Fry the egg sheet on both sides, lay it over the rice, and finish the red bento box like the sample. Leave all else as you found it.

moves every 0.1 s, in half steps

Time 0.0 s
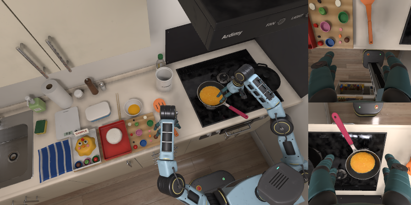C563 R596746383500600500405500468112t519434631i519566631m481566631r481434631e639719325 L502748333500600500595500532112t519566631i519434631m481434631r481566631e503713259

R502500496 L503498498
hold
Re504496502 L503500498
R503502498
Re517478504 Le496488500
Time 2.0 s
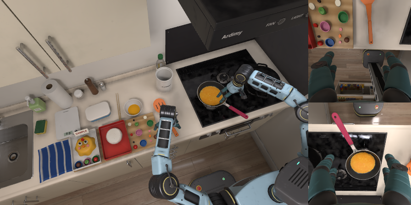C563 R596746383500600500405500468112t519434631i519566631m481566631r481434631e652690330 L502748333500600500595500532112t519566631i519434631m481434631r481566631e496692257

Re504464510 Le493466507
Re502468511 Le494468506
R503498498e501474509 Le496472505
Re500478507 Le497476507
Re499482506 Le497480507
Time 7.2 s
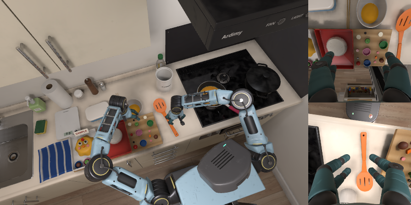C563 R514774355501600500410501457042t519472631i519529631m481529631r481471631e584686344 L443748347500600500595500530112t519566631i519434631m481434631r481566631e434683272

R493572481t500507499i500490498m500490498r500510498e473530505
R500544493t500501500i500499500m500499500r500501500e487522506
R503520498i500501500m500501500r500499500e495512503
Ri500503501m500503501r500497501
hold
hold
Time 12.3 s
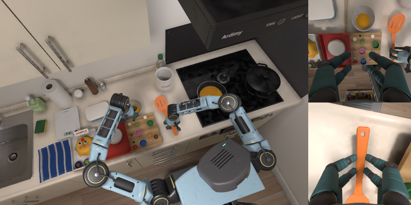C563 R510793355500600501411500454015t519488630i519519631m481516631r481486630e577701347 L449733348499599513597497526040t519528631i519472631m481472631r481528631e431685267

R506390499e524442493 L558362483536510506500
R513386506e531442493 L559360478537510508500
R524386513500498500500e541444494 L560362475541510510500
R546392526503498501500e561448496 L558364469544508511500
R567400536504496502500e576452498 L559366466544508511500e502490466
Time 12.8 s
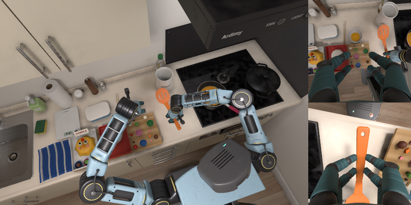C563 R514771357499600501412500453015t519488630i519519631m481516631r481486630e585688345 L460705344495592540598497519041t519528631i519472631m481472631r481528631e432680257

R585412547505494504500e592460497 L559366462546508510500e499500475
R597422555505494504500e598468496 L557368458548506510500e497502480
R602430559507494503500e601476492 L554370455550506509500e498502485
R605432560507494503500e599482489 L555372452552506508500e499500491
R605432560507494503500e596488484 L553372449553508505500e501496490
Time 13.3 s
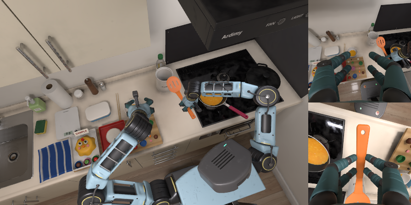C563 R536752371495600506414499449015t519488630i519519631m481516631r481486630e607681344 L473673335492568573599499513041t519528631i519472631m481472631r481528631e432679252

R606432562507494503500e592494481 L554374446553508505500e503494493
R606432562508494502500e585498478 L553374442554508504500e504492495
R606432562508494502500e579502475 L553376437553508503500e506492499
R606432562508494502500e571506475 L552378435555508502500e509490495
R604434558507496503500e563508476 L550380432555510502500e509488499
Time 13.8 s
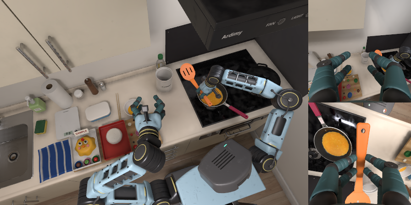C563 R558737384492599511416499445015t519488630i519519631m481516631r481486630e626681339 L484645322495534594600497506041t519528631i519472631m481472631r481528631e433677250

R590444551506496501500e549508480 L550380429557510500500e509486499
R572456540506496501500m500457468r500540471e534504486 L549382427557510500500e510486508
R543474525 L550386425558510499500e510484505
R522486512 L552390421561510500500e511484503
L555396417563510499500e514484508
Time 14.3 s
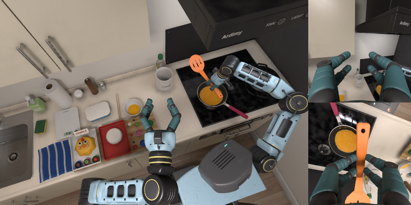C563 R569730391491599513418500443015t519488630i519519631m481516631r481486630e634682336 L495620306502491600600497497041t519528631i519472631m481472631r481528631e435674251

L558402415564510501500e516482507
L555422424556508503500
L548442440546506502500e511486507
L532468464529504501500e506492510
L516486483
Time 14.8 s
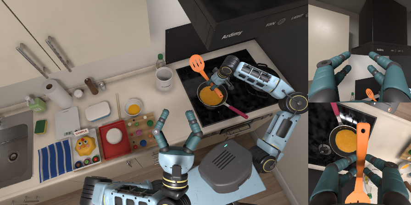C563 R570730391491599513418500443015t519488630i519519631m481516631r481486630e634682336 L505605293507459591600499492041t519528631i519472631m481472631r481528631e438670252

hold
L501500497501500502500
hold
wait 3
L500498496
R498498497
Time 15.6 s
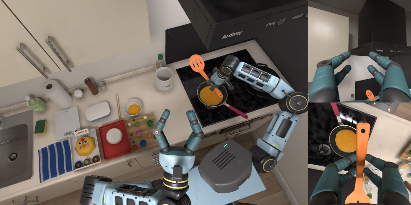C563 R569730391491599513418500443015t519488630i519519631m481516631r481486630e634682336 L505605293508458590600500492041t519528631i519472631m481472631r481528631e439670252

hold
hold
hold
hold
Rt499526485m500456467 B500498500
B501490500
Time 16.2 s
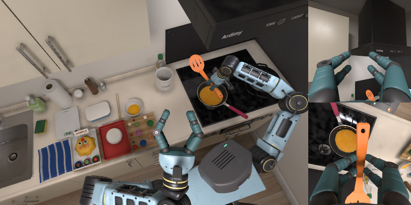C563 R569730391491599513418500443015t519488630i519519631m481516631r481486630e634681336 L505605293507458590600500492041t519528631i519472631m481472631r481528631e439670252

B501480500
B502469500
B503459499
B504450499
B503444500
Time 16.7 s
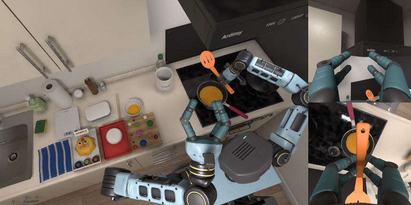C563 R589730399491599513417500444015t518488630i519519631m481516631r481486630e651682342 L525605300508458590600500492041t519528631i519472631m481472631r481528631e456670259

B504440500
R500498496 B504438499
B504437499
B504437499
B504440500
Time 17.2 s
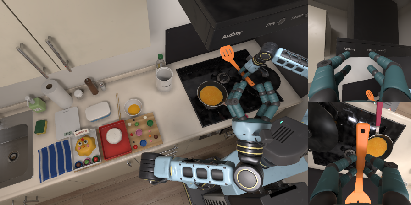C563 R620730410491599513417500444015t518488630i519519631m481516631r481486630e682681354 L556605312508458590600500491041t519528631i519472631m481472631r481528631e486670271

B504445500
B503452500
B503460499
L490500492 B502470499
B501480500
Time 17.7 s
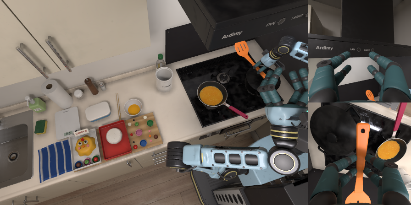C563 R641730418491599513417500444015t518488630i519519631m481516631r481486630e704681362 L577605320508458590600501491041t519528631i519472631m481472631r481528631e508670280

B500491500
hold
hold
hold
hold
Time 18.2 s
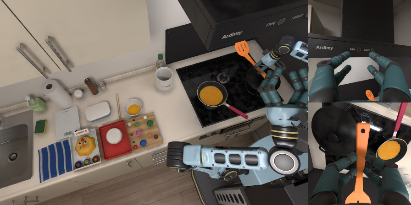C563 R641730418491599513417500444015t518488630i519519631m481516631r481486630e706681363 L577605320508458590600500491041t519528631i519472631m481472631r481528631e511670281

hold
hold
hold
R498498497
hold
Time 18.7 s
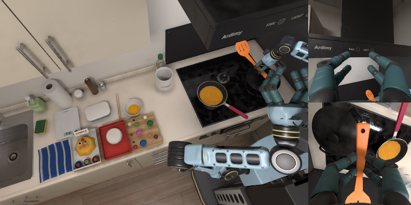C563 R642730418491599513417500444015t518488630i519519631m481516631r481486630e706681363 L578605320508458590600500491041t519528631i519472631m481472631r481528631e511670281

hold
hold
L508490509
L516478523
L526466543
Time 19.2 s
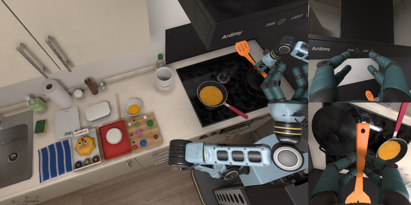C563 R642730418491599513417500444015t518488630i519519631m481516631r481486630e706681363 L579603323508458590600500491041t519528631i519472631m481472631r481528631e512669282

L534456556
L539452563
L538450566
L534452563
L526458561
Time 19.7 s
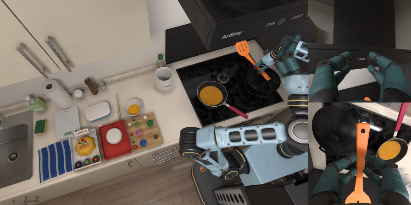C563 R642730419491599513417500444015t518488630i519519631m481516631r481486630e706681363 L587592337508458591600500491041t519528631i519472631m481472631r481528631e521662289

L513470555
L500482549
Rt500526486m500456466 L492492540
L492498529
L495500515
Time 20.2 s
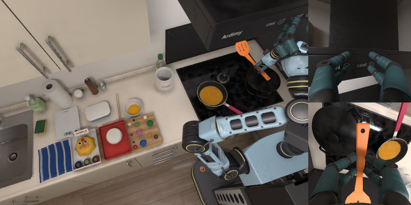C563 R642730419491599513417500444015t519488630i519519631m481516631r481486630e706681363 L587590347508458590600500491041t519528631i519472631m481472631r481528631e524661294

L498500504
hold
hold
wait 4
L499498494
hold
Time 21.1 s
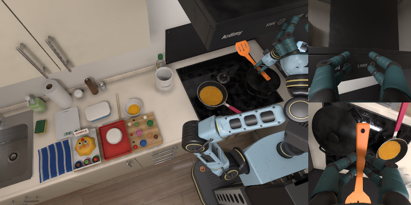C563 R642730419491599513417500444015t519488630i519519631m481516631r481486630e706681363 L587590348508458590600500491041t519528631i519472631m481472631r481528631e524661295

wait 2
L499500498
L498500501
L498500504
L497500507
L497498507
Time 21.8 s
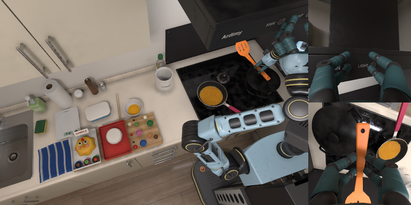C563 R642730419491599513417500444015t519488630i519519631m481516631r481486630e706681363 L586590349508458590600500491041t519528631i519472631m481472631r481528631e524661295

L495498508
L497500507
L497500507
L496500509
L496500512
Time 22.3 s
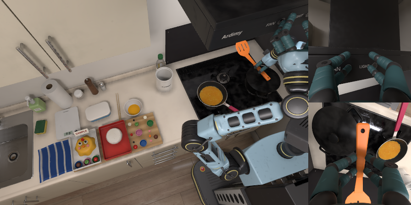C563 R642730418491599513417500444015t519488630i519519631m481516631r481486630e706681363 L586589350508458590600500491041t519528631i519472631m481473631r481528631e523662296

L495500515
L496500517m500497501
Ri500458472m500456465 L501500502
hold
Lm500494502
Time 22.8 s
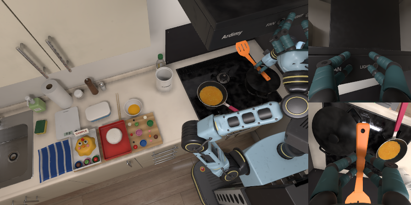C563 R642730418491599513417500444015t519488630i519519631m481516631r481486630e706681363 L585589351508458590600500492041t519528631i519472631m481474630r481528631e523662296

Lm500494501
hold
Lm500494501
L500500500m500494501
L505500485
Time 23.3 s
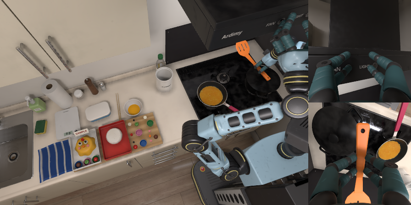C563 R642730418491599513417500444015t519488630i519519631m481516631r481486630e706681363 L586589350508458590600500491041t519528631i519472631m481473631r481528631e523662296

L510504463m500494501
L519520432m500495501
L528538403m500500501
L530564395m500503500
L527578406m500504499
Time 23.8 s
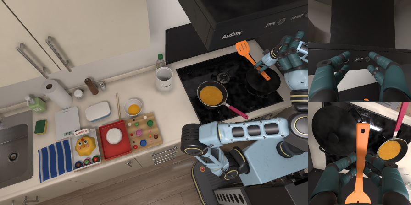C563 R642730419491599513417500444015t519488630i519519631m481516631r481486630e706681363 L590595337508457590600500491041t519528631i519472631m481469632r481528631e522661291

L516562441
hold
L501510494
hold
hold
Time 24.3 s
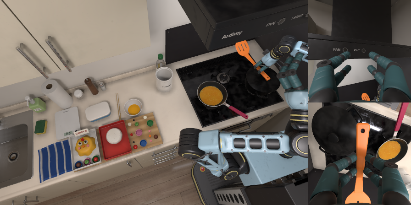C563 R642730419491599513417500444015t519488630i519519631m481516631r481486630e706681363 L592603330508458590600500491041t519528631i519472631m481471631r481528631e521662289

hold
hold
L500498496
hold
L501498494
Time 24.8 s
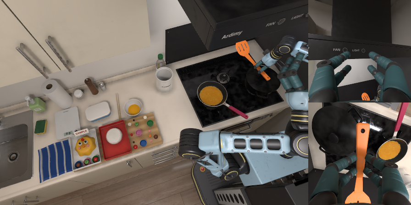C563 R642730419491599513417500444015t519488630i519519631m481516631r481486630e706681363 L592603330508458590600500491041t519528631i519472631m481472631r481528631e521662288

hold
hold
hold
hold
L499500498
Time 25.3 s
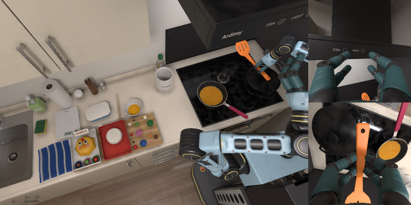C563 R642730419491599513417500444015t519488630i519519631m481516631r481486630e706681363 L592603329508458590600500491041t519528631i519472631m481472631r481528631e521661288

hold
hold
hold
hold
hold
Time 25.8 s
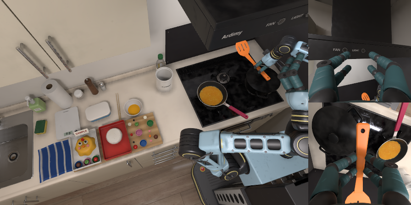C563 R642730419491599513417500444015t519488630i519519631m481516631r481486630e706681363 L592603330508458590600500491041t519528631i519472631m481472631r481528631e521662288

hold
hold
R495498503 L494506506492510502500t500499500i500501500r500499500
R490498506 L489516516484522505500m500501500
R486498511 L481534535477542512500
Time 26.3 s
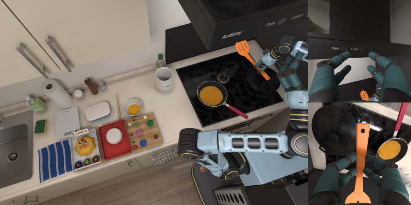C563 R642730419491599513417500444015t519488630i519519631m481516631r481486630e705681363 L592604331513462591599501486040t519528631i519472631m481472631r481527631e519663289

R483498510 L478554551473556517500
R488498507 L480576571475564520500
L490594586482564520500e428614535
L500608596492556517500
L508614598499546514500
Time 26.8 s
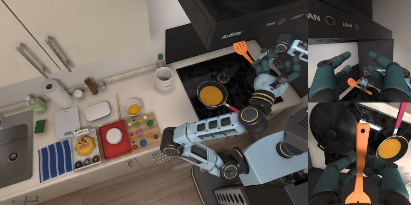C563 R639730421491599513417500444015t519488630i519519631m481516631r481486630e703681365 L590621347555480581584509446039t519527631i519472631m481472631r481527631e504684297

L514618595504538510500
L515622589504532507500
L516628584507526503500
L518634576508524502500e486582511
L519638566511520498500e490580506
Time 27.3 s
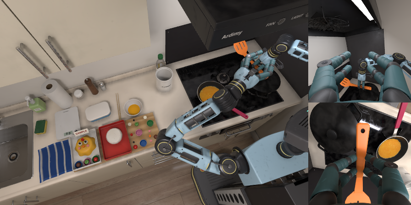C563 R640730421491599513417500444015t519488630i519519631m481516631r481486630e703681364 L593645365572480567569515429039t519527631i519472631m481472631r481527631e499704301

L519642558513518494500
L519646547515514491500
L519650538516512488500
L517652525516508483500
Rt500525487m500456464 L516654514516504481500
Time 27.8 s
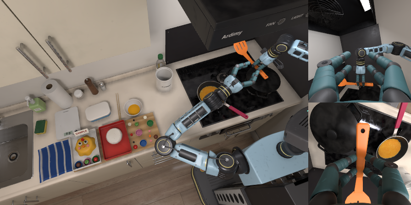C563 R640730421491599513417500444015t519488630i519519631m481516631r481486630e703681364 L597679377578467554561519423039t519527631i519472631m481472631r481527631e499726303

L513656502517498478500
L506658491516492476500
L504658479515486474500
L501654471513480476500
L499652461510476478500
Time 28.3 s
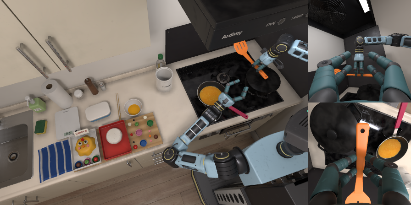C563 R640730421491599513417500444015t519487630i519518631m481515631r481486630e703681364 L598713375566448553570517430039t519527631i519472631m481472631r481527631e509757292

L499650452508474479500
L498648443505470481500
L498644436501468483500
L501640429498466485500
L502636423495466489500
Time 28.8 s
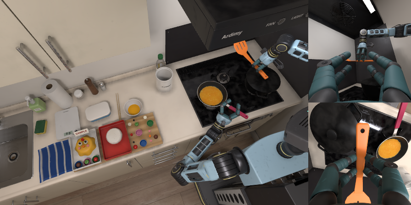C563 R640730421491599513417500444015t519487630i519518631m481515631r481486630e703681365 L596744364545437564585508448039t519527631i519472631m481472631r481527631e521770272

L504634418492464491500
L502632415489464493500
L503630414485464495500
L505628412483464499500
L504630415478464502500
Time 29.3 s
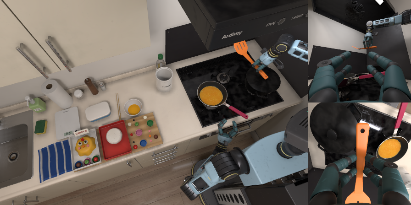C563 R640730421491599513417500444015t519487630i519518631m481515631r481486630e703681365 L596772346522441578596501473039t519527631i519472631m481472631r481527631e533774256

L504632418473464502500
L500636427467464504500
L496640439463462504500
L489644455455462504500
L481644469452460501500
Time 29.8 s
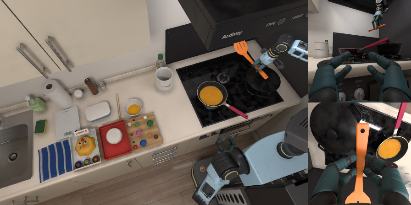C563 R640730421491599513417500444015t519487630i519518631m481515631r481486630e703681365 L596799332502459591600500498039t519527631i519472631m481472631r481527631e548775246

L472644484449460496500
L466640498448462492500
L467618504456466489500
L471590506465474489500
L480552503479484492500
